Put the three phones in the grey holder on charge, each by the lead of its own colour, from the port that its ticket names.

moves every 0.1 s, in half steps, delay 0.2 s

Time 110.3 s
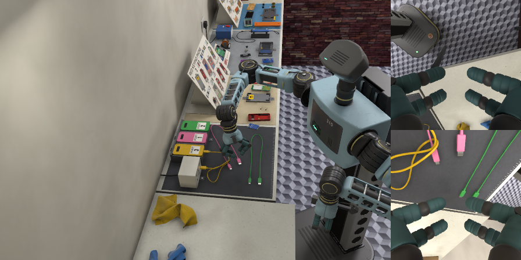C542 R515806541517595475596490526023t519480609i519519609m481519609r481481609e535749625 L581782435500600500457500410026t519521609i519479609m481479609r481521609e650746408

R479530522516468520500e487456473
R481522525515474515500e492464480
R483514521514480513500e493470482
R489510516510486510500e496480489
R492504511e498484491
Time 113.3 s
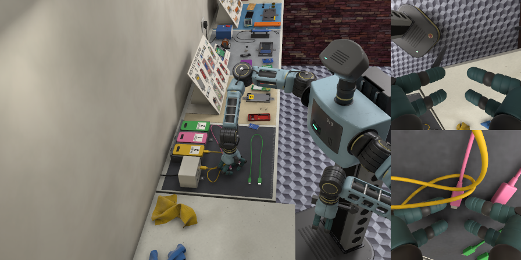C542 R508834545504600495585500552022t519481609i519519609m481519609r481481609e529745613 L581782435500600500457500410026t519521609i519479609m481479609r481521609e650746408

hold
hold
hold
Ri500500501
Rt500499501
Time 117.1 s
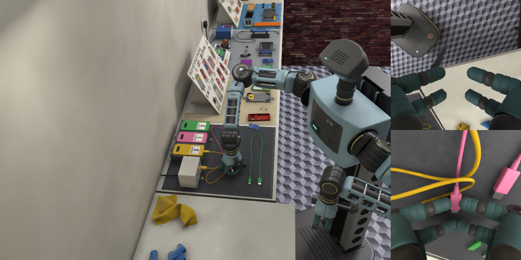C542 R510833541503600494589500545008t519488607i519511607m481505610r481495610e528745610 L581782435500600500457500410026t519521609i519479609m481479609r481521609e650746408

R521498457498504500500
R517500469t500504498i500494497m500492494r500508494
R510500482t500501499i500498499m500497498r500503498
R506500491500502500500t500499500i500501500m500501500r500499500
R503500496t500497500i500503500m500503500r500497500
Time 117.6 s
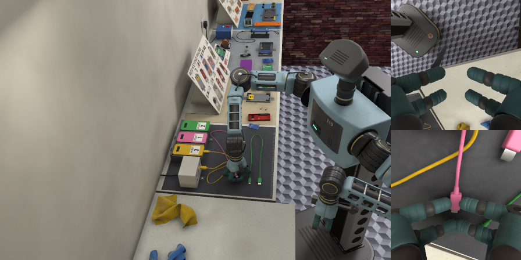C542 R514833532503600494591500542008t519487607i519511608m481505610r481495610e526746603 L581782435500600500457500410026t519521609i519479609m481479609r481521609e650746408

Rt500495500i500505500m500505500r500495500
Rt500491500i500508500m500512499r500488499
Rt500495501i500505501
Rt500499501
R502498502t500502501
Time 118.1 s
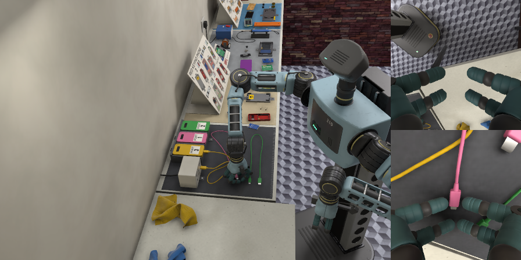C542 R514833530503600494591500542019t519482608i519517608m481511610r481489610e525746602 L581782435500600500457500410026t519521609i519479609m481479609r481521609e650746408

R498492508
R495486513
R488484530502498500500
R483484543502496502500e508486528
R480488547
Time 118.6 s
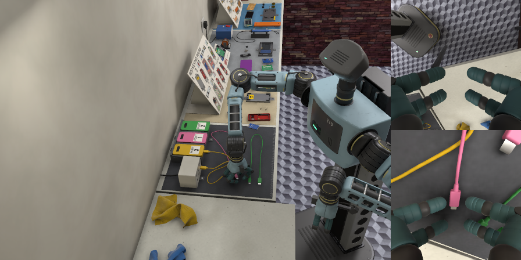C542 R514832531503600494591500542022t519481609i519519609m481519609r481481609e525745602 L581782435500600500457500410026t519521609i519479609m481479609r481521609e650746408

R483492543
R490498531502498500500
hold
hold
hold
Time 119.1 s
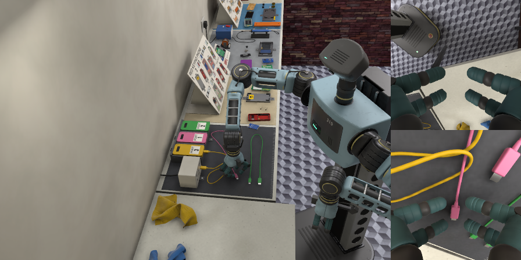C542 R511830538502600495590500543022t519481609i519519609m481519609r481481609e527743608 L581782435500600500457500410026t519521609i519479609m481479609r481521609e650745408

hold
hold
R499500506500514500500t500501500i500498500m500498499r500502499
R498504510500524500500t500503498i500495497m500494497r500506497
R498512512500528500500t500501500i500498499m500497499r500503499
R500520510500522500500i500500501m500500501r500500501
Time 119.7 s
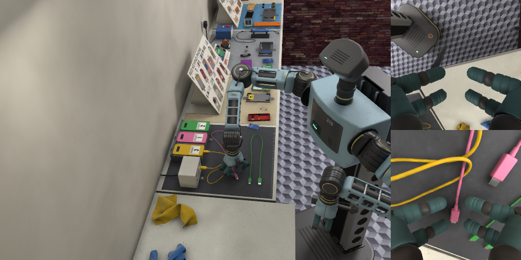C542 R510830539502600495591500541021t519481609i519519609m481518609r481482609e527743609 L581782435500600500457500410026t519521609i519479609m481479609r481521609e650745408

R500526508m500502501r500498501
R501524504t500504501i500496501m500496501r500504501
R502518502
Rt500505500i500495500
Rt500504501i500496501m500495500r500505500
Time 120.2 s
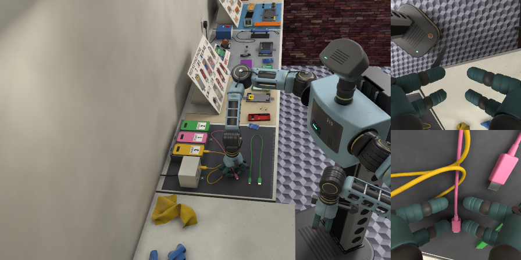C542 R510834540502600495595500530015t519484609i519516609m481515609r481485609e527745609 L581782435500600500457500410026t519521609i519479609m481479609r481521609e650745408

Rt500504501i500496501m500500499r500500499
Rt500504501i500496501m500501500r500499500
Rt500504501i500496501
Rt500504501i500496501
Rt500504501i500496501
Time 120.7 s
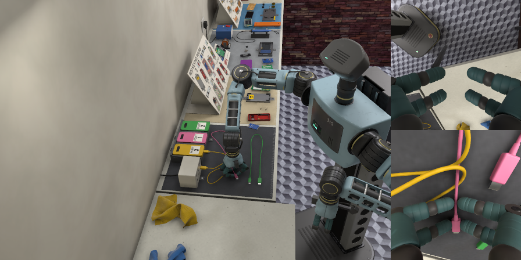C542 R510834540501600496595500530002t519491608i519509608m481513609r481487609e527745609 L581782435500600500457500410026t519521609i519479609m481479609r481521609e650745408

Rt500504501i500496501
Rt500504501i500496501
Rt500503498i500496497m500494496r500506496
Rt500509492i500485488m500484487r500517487
Rt500514485i500478477m500477477r500523477
Rt500515485i500478475m500477476r500523476
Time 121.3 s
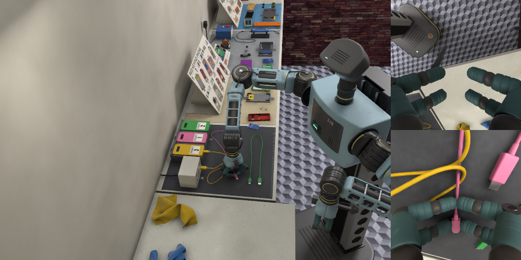C542 R510834540501600496595500530000t519494609i519507608m481512609r481488609e527745609 L581782435500600500457500410026t519521609i519479609m481479609r481521609e650745408

Rt500514487i500480479m500480482r500520482
Ri500480479
Rt500514487i500480478m500480481r500520481
Ri500479477r500521480
Rt500514486m500479480
Ri500479476m500479479r500521479
R501504504
R501488506
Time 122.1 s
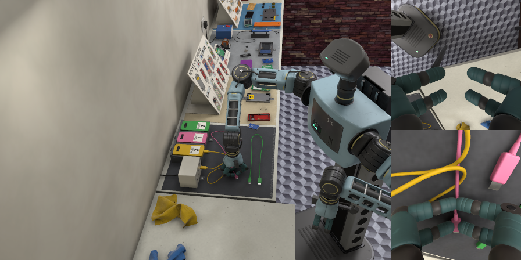C542 R510834540502600495595500530000t519495607i519506607m481510606r481490606e527745609 L581782435500600500457500410026t519521609i519479609m481479609r481521609e650745408

R500466510
R499434522500502500500
R498408538500508500500t500515486
R498400559500528500500m500479478
R494408576500548500500e545466577
R493428580500566500500
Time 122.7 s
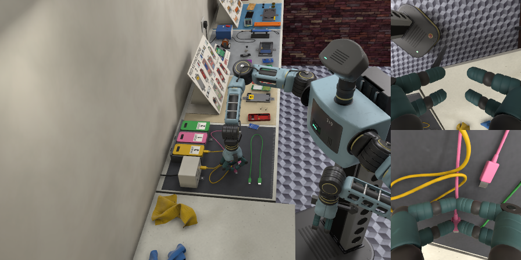C542 R509824544501600495596500528000t519495607i519506607m481510607r481490607e529742613 L581782435500600500457500410026t519521609i519479609m481479609r481521609e650745408

R492448578502574500500
R493466572502578498500
R492478566502580498500r500522477
R491486562500580498500
R490492557500580500500
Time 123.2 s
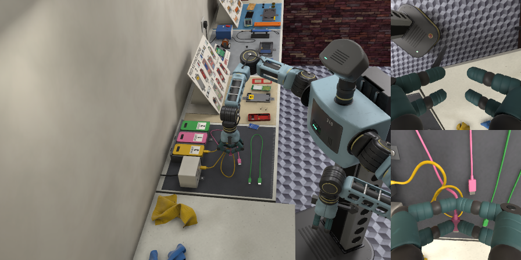C542 R508812558499600495599500485000t519495607i519505607m481510607r481490607e538738627 L581782435500600500457500410026t519521609i519479609m481479609r481521609e650746408

R491496555500580500500
R491500551502580500500
R490504549502580500500
R490506547502578500500e521502519
R488510547500578500500
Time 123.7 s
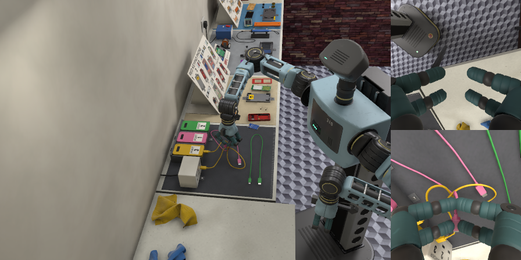C542 R506811569497600496577500436000t519495607i519505607m481510607r481490607e545740635 L581782435500600500457500410026t519521609i519479609m481479609r481521609e650746408

R487512544500578500500m500478477
R485516542500580500500
R483518541500580500500
R481524541500578500500
R480528539500576500500
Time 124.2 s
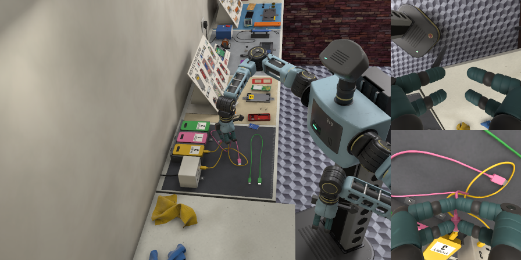C542 R503814577496600498534500406000t519495607i519505607m481510608r481490608e549742639 L581782435500600500457500410026t519521609i519479609m481479609r481521609e650746408

R471534539500568500500
R466540536500558500500
R459536530502540500500
R459532522
R469520514
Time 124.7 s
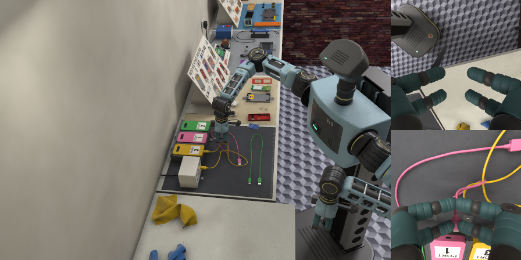C542 R498820585496600500488500401000t519495607i519505607m481510608r481490608e549743639 L581782435500600500457500410026t519521609i519479609m481479609r481521609e650746408

R482510507500502502500
R493502503
hold
hold
hold
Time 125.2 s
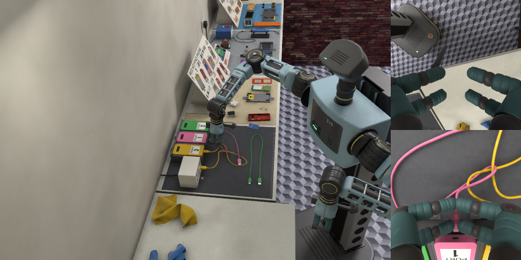C542 R493823587496600501482500402000t519495607i519505607m481510608r481490608e547744637 L581782435500600500457500410026t519521609i519479609m481479609r481521609e650746408

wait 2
R502498502498500500500
R497496504496500501500
R493496505
R489498504496500501500
R487498503
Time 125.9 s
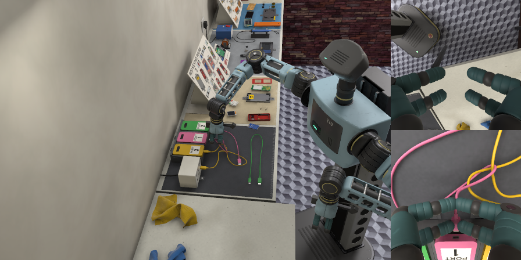C542 R492823587495600500482499402000t519495607i519505607m481510608r481490608e547744637 L581782435500600500457500410026t519521609i519479609m481479609r481521609e650746408

R487498503
R487498503
R489500502
R491500502
R491500502e490492490
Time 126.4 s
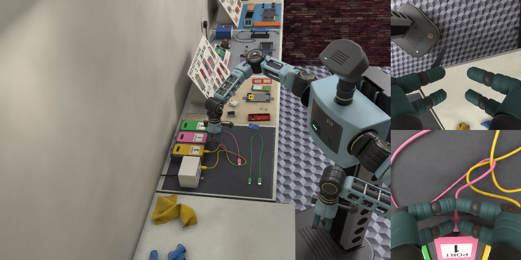C542 R490823588495600498482497402000t519495607i519505607m481510608r481490608e547744637 L581782435500600500457500410026t519521609i519479609m481479609r481521609e650746408

R491500504
R489500504
R487500503
R487500503
R487502503
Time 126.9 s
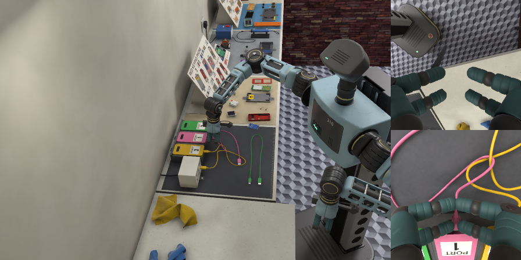C542 R488823588495600498482497402000t519495607i519505607m481510608r481490608e546743636 L581782435500600500457500410026t519521609i519479609m481479609r481521609e650746408

R487500503
R487500503
R489500504
R489500504i500479477
hold
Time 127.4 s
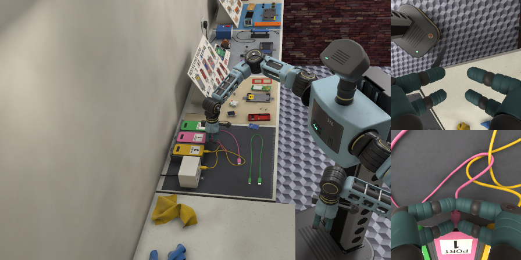C542 R487823588495600498482497402000t519495607i519505607m481509608r481490608e545743635 L581782435500600500457500410026t519521609i519479609m481479609r481521609e650745408

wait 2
R495500503
R500498502
Rt500509491i500485485m500484484r500516484
Rt500496498i500500496m500497495r500503495
R500498500t500487502i500512502m500508501r500492501
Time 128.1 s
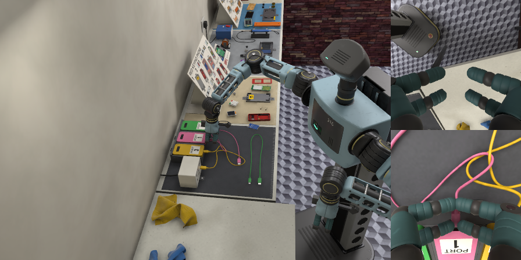C542 R487823588495600498482497402000t519495607i519505607m481510608r481490608e544743635 L581782435500600500457500410026t519521609i519479609m481479609r481521609e650745408

Rt500486502i500515502m500510501r500490501
R502498500t500488502i500514503m500511502r500490502
Rt500495501i500507502m500506502r500495502
Rt500499501i500502501m500502501r500498501
Rt500501500
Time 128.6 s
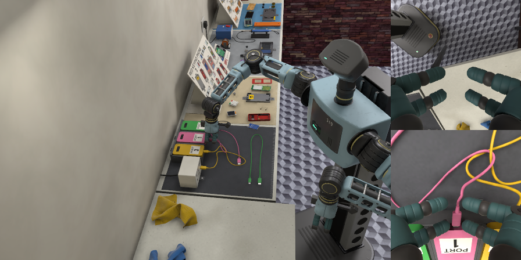C542 R486823588495600498482497402020t519481609i519517608m481517609r481482608e545743635 L581782435500600500457500410026t519521609i519479609m481479609r481521609e650746408

hold
hold
R509510496503510496500
R516518491504520493500t500505500i500495500m500495500r500505500
R516518491504520493500
Rt500505500i500495500m500495500r500505500
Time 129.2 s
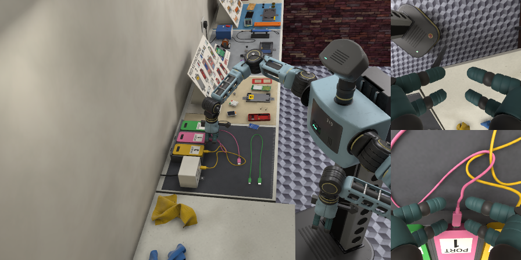C542 R487823588495600498481498402022t519481609i519519609m481520609r481481609e545743635 L581782435500600500457500410026t519521609i519479609m481479609r481521609e650746408

Rt500505500i500495500m500495500r500505500
Rt500505500i500495500m500495500r500505500
Rt500505500i500495500m500495500r500505500
Rt500505500i500495500m500500499r500499500
Rt500505500i500495500r500499499
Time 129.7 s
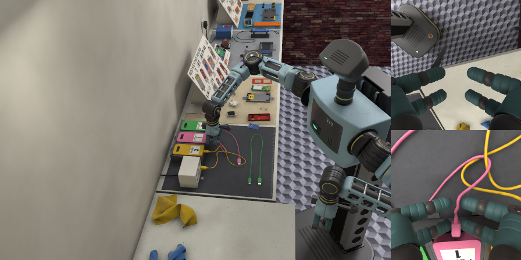C542 R488825587499600500473500404008t519488609i519512609m481513610r481487609e543743634 L581782435500600500457500410026t519521609i519479609m481479609r481521609e650746408

Rt500505500i500495500
Rt500505500i500495500
Rt500505500i500494500
Rt500505499i500494499
Ri500493498
Rt500509492i500487488m500489492r500511492
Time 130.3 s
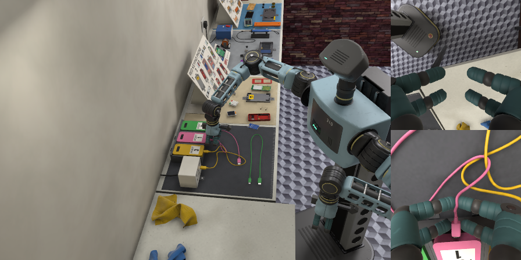C542 R488825587499600500473500404000t519495611i519507612m481514609r481486609e543743634 L581782435500600500457500410026t519521609i519479609m481479609r481521609e650746408

Rt500514485i500478477m500480483r500520483
Rt500518479i500474466m500476474r500524474
Ri500475469m500477476r500523476
Rt500516483
Rt500516484
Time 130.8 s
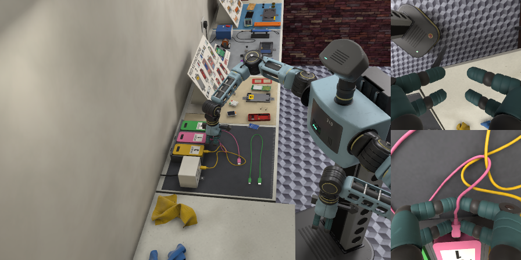C542 R488825587499600500473500404000t519497608i519506611m481511608r481489608e543743634 L581782435500600500457500410026t519521609i519479609m481479609r481521609e650746408

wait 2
R502498502500498498500
R501496504498492491500t500515485i500477472m500478478r500521479
R501494506497488487500t500512488i500480477m500481483r500519483
R501494506497484485500t500513487i500479475m500480481r500520482
R498494508497486487500t500515484i500476470m500477476r500522477
R492496507498490491500r500522476
R487496505t500516484
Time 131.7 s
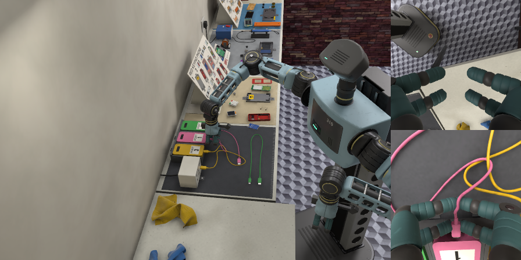C542 R489825587504600499478500403000t519497608i519506610m481511608r481489608e542743633 L581782435500600500457500410026t519521609i519479609m481479609r481521609e650746408

R483498505
R478498506
R476500505
R476500505
R478498506
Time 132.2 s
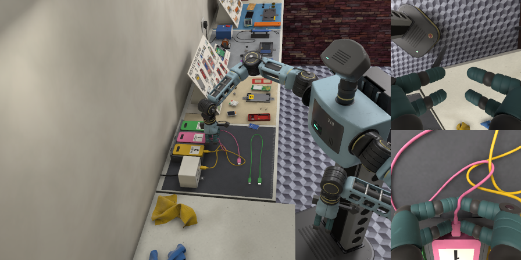C542 R488824588508600499482500402000t519497608i519506610m481511608r481489608e541743631 L581782435499600500457500410026t519521609i519479609m481479609r481521609e650745408

R483498505
hold
hold
hold
R495502503
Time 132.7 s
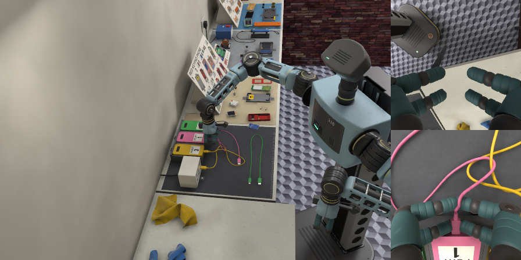C542 R487824588507600499482500402000t519497608i519506610m481511608r481489608e540743630 L582782435499600500457500410026t519521609i519479609m481479609r481521609e650745408

hold
hold
R495500503
hold
hold
R500502502500500500500
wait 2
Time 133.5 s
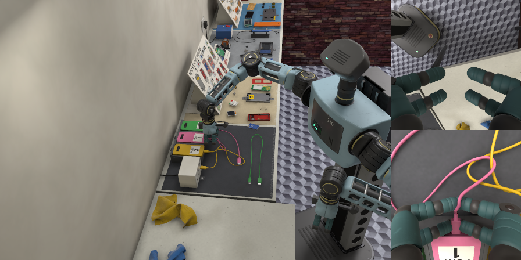C542 R487824588507600499482500402000t519497608i519506610m481511608r481489608e540743631 L581782435500600500457500410026t519521609i519479609m481479609r481521609e650745408

hold
R500500502500500500500
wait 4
Rt500513487i500478474m500480480r500520480
R498498502498500498500t500501495i500491488m500490491r500510491
R495498503t500488500i500508497m500503499r500496499
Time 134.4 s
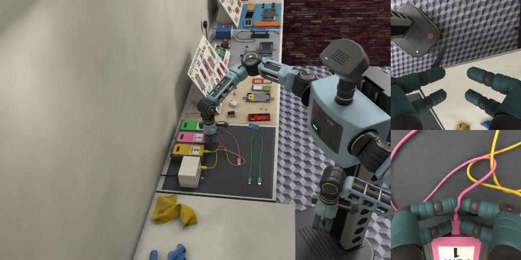C542 R487824588507600499482500402000t519497608i519506610m481511608r481489608e541743631 L581782435500600500457500410026t519521609i519479609m481479609r481521609e650746408

Rt500485501i500513499m500508501r500492501
Rt500484502i500513501m500509501r500492501
Rt500492502m500508502r500493502
Rm500503501r500497501
Rt500501500
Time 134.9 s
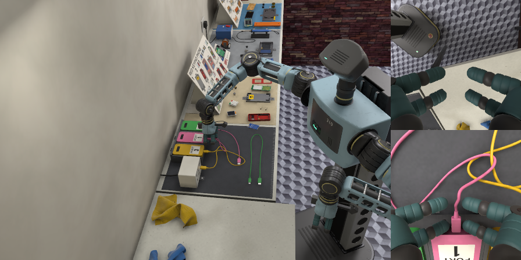C542 R486824588508600498482500402019t519481609i519517609m481518608r481482608e540743631 L581782435500600500457500410026t519521609i519479609m481479609r481521609e650746408

R504496499m500499500r500501500
R504494499
R504488501m500499500
R504480501t500499500i500501500m500501500r500499500
R509468498m500501500r500499500
